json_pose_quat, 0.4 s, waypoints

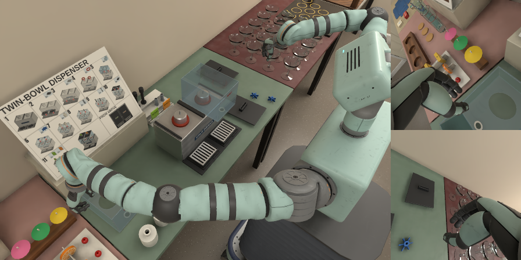R 481 -380 1041, 0 0 -100, 82 -57 0, 20, tips 12 23 104, 17 56 105, 3 56 105. L 570 550 966, 3 -39 -92, 9 -92 39, 20, tips 12 -23 105, 18 -55 105, 3 -56 105. Base. Camera 65 618 1807, 40 -48 -78, -76 -64 1
{"right": {"position": [0.481, -0.380, 1.041], "rotation": [0.000, -0.886, -0.464, -0.002], "gripper": 0.020, "thumb": [0.012, 0.023, 0.104], "index": [0.017, 0.056, 0.105], "middle": [0.003, 0.056, 0.105]}, "left": {"position": [0.570, 0.550, 0.966], "rotation": [0.200, 0.979, 0.046, 0.007], "gripper": 0.020, "thumb": [0.012, -0.023, 0.105], "index": [0.018, -0.055, 0.105], "middle": [0.003, -0.056, 0.105]}, "base": [0.000, 0.000, 0.000]}

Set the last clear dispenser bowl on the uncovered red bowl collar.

{"right": {"middle": [0.004, 0.055, 0.105]}, "left": {"position": [0.571, 0.549, 0.907], "rotation": [0.200, 0.979, 0.044, 0.013], "gripper": 0.019, "thumb": [0.013, -0.023, 0.105], "middle": [0.003, -0.055, 0.105]}}
